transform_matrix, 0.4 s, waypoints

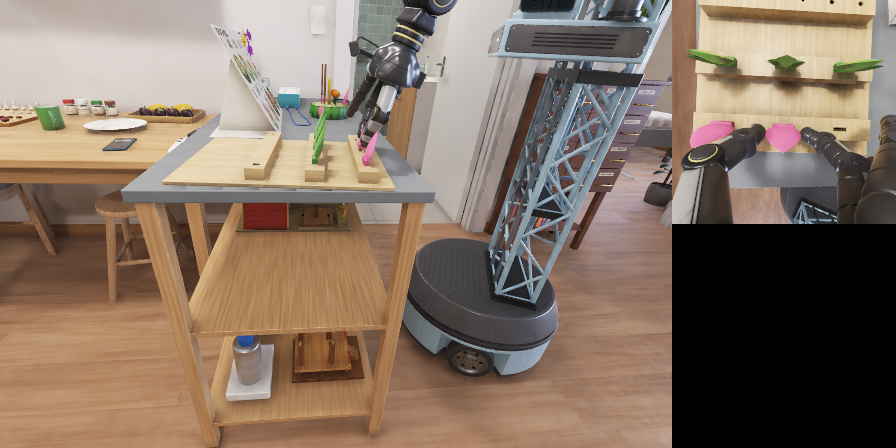R 424 513 921, 32 12 -94, 37 -93 0, 45, tips 0 -37 175, 30 122 159, 0 32 177, -30 122 160. Base. Camera 262 1193 1072, 27 -83 -48, -94 -33 5
matrix: 0.875 0.366 0.318 0.424 0.344 -0.931 0.124 0.513 0.341 0.001 -0.940 0.921; gripper: 0.045; thumb: 0.000 -0.037 0.175; index: 0.030 0.122 0.159; middle: 0.000 0.032 0.177; ring: -0.030 0.122 0.160
base: 0.000 0.000 0.000

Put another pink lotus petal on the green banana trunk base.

matrix: 0.872 0.370 0.320 0.422 0.349 -0.929 0.124 0.503 0.343 0.004 -0.939 0.964; gripper: 0.030; thumb: 0.000 -0.024 0.173; index: 0.030 0.109 0.169; middle: 0.000 0.016 0.174; ring: -0.030 0.109 0.169
